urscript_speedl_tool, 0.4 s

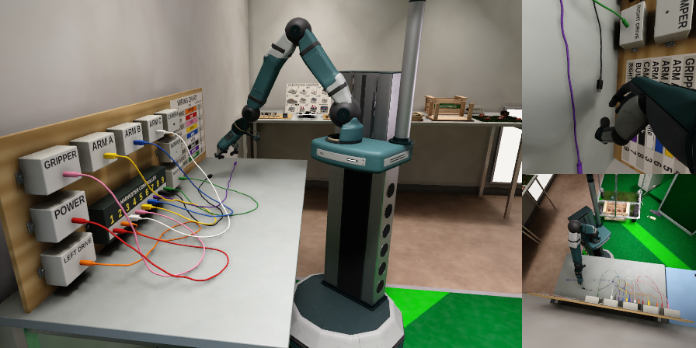R -154 409 1516, -8 82 56, -90 19 -40, 15, tips 17 26 107, 17 68 108, 7 44 74. Base. Camera 491, 0 31 95, 100 1 0

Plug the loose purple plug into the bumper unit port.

speedl(in_tool([-0.105, -0.107, 0.136, 0.06, 0.05, 0.71]), a=5)
rq_move(214)
set_thumb([0.000, 0.000, 0.000])
set_index([0.000, 0.000, 0.000])
set_middle([0.000, 0.000, 0.000])
set_base([0.000, 0.000, 0.000])
